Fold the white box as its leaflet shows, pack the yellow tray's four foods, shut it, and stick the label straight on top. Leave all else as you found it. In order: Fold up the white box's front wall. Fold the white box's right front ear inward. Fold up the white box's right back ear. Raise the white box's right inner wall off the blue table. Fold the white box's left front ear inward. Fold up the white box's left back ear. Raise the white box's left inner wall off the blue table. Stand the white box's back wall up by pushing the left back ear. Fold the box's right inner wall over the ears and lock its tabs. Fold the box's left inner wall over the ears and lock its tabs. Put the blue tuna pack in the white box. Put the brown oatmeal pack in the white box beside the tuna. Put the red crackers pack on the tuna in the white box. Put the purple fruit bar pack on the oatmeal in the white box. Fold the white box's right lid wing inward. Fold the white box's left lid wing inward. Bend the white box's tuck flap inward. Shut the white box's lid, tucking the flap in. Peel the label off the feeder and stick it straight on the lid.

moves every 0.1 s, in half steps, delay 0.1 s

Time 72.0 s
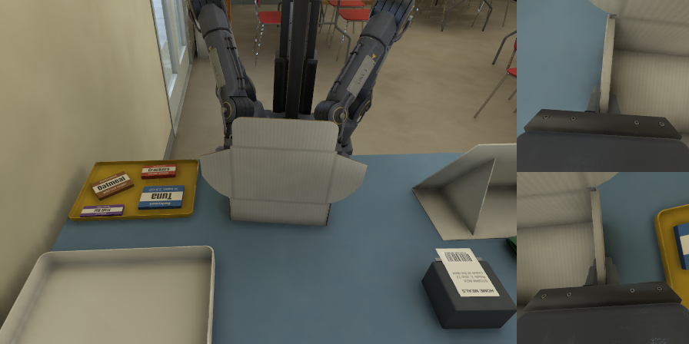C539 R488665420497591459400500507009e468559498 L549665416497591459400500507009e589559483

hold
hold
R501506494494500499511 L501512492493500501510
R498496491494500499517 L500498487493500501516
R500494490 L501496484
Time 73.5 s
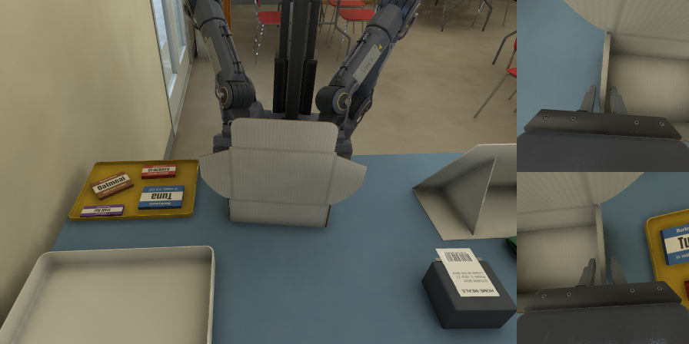C539 R487652421497593464400500509026e464558506 L549653417497592461400500508025e596558489

R430454504526554488540 L515438513504548502500
R412482497519568488540 L519456511501560502500
R407498494513574490534 L519468511500564503500
R407506491509574493500 L517478509498564504500
R405508492509576493500 L519480511495566504500
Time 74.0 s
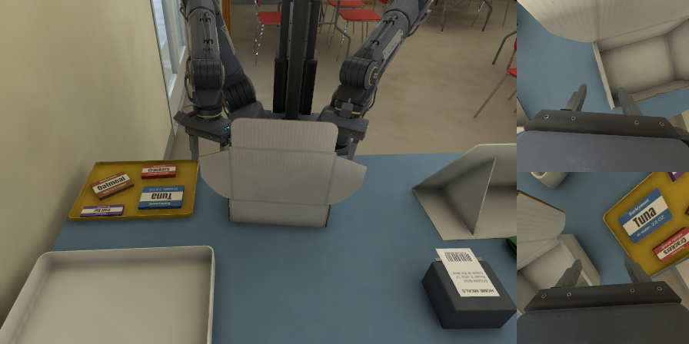C539 R469640422496599487417504555088e462559504 L553637420481593469412498548059e607558499

R408510493508574491500 L519482511495566504500
R410510494507572492500 L519482511497564502500
R408518493508574494500 L519482511497566502500
R417530494508568494500 L520484513497564502500
R446544496505542496500 L521484511497564502500
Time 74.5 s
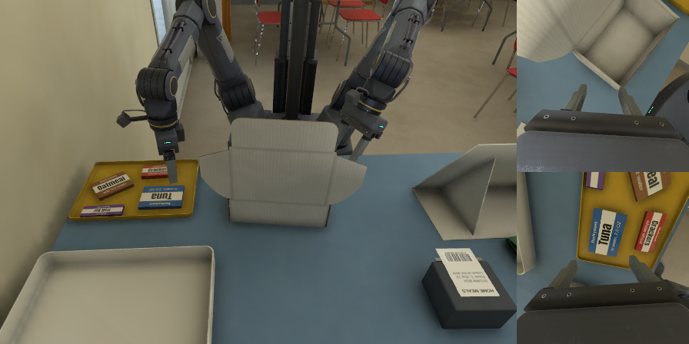C539 R442644419499600499480501598097e460564492 L558631423461591485461498592059e611558501

R477550500502518499500 L520482513496562505500
R496534501 L517486512498550504500
R501514502 L515490509498536501500
R501504502 L506496505498520501500
L502498503
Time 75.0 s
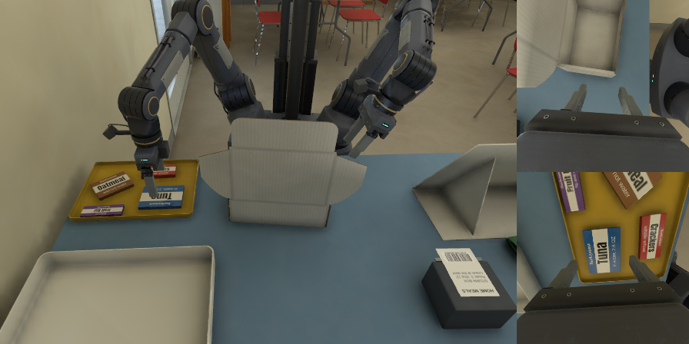C539 R436652418500600500494500600097e459566488 L563628425456590502504500600059e611559497

hold
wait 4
L501500504
hold
hold
hold
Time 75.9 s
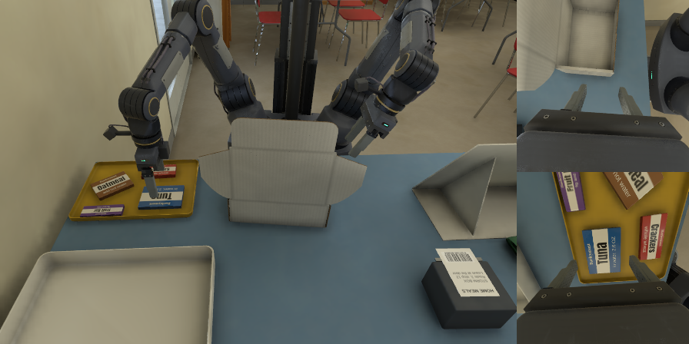C539 R436653418500600500493500600097e459566488 L563628426456590503507500600059e611559497

R504520502
R508542504
R507552502
R504548502499500498500
R502536503
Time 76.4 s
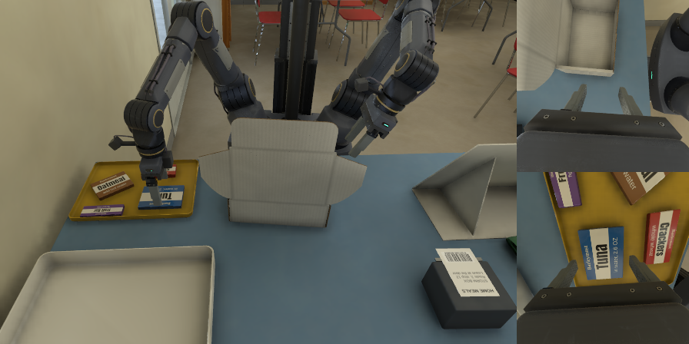C539 R437662418500600500494500600097e459567486 L563628426456590503507500600059e611559497

R501524502
R501514502
R500508503500500500494
R500504503
hold
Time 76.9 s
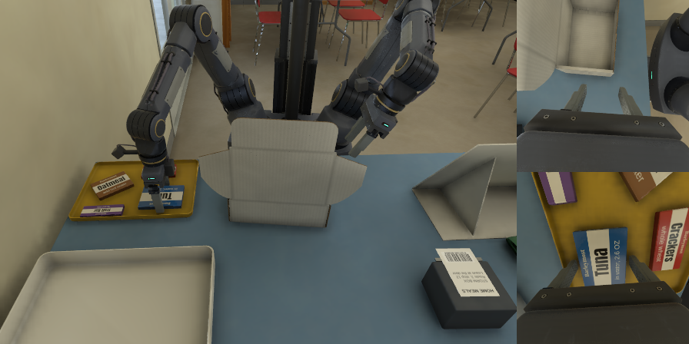C539 R438667419501600500493500600097e459569483 L563628426456590503507500600059e611559497

hold
hold
R500498500500500500494
hold
R501498502500500500494
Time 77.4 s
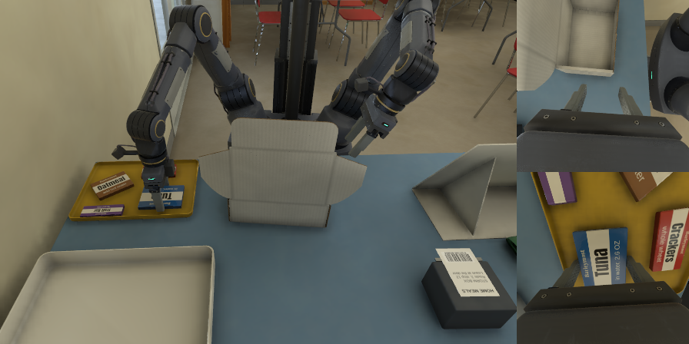C539 R438667418501600500493500600085e459569483 L563628426456590503507500600059e611559497

hold
hold
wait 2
R500470503500500500504
R501438502
R508404504500490500500
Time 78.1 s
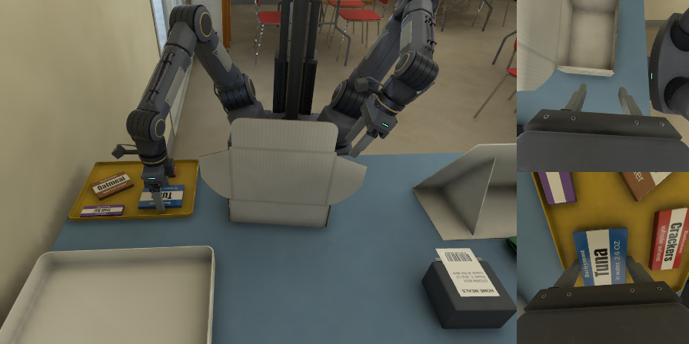C539 R438665419501600500493500600084e459569484 L563628426456590503507500600059e611559497

R518384504500476500500
R537402509500452500500
R555434513500430500500
R562464515500420500500
R561478514500420500500
